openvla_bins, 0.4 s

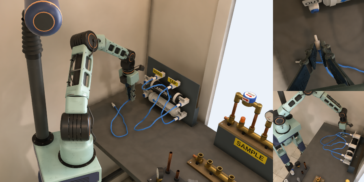R -31 32 1966, 7 76 65, 71 43 -57, 12. Base. Camera 1226, 6 -82 -56

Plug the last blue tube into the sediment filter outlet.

141 125 141 128 134 132 0 128 128 128
